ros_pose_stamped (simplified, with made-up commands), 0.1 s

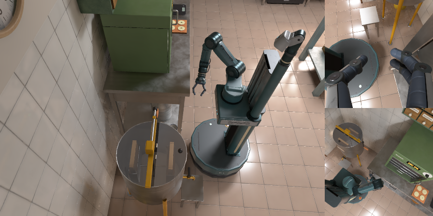R 259 -126 768, 13 73 -67, 99 -17 0, 34, tips 0 -25 122, 10 24 124, -10 24 123. Camera 443 975 2132, 5 -57 -82, -100 -7 -1
pose: {position: {x: 0.2595, y: -0.1264, z: 0.7685}, orientation: {x: -0.699, y: -0.590, z: -0.310, w: 0.260}}
gripper: {position: 0.0344}
thumb: {thumb_x: 0.0000, thumb_y: -0.0247, thumb_z: 0.1223}
index: {index_x: 0.0097, index_y: 0.0243, index_z: 0.1236}
middle: {middle_x: -0.0097, middle_y: 0.0239, middle_z: 0.1233}

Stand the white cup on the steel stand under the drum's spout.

pose: {position: {x: 0.2597, y: -0.1268, z: 0.7464}, orientation: {x: -0.699, y: -0.590, z: -0.309, w: 0.260}}
gripper: {position: 0.0341}
index: {index_x: 0.0097, index_y: 0.0248, index_z: 0.1236}
middle: {middle_x: -0.0097, middle_y: 0.0235, middle_z: 0.1237}
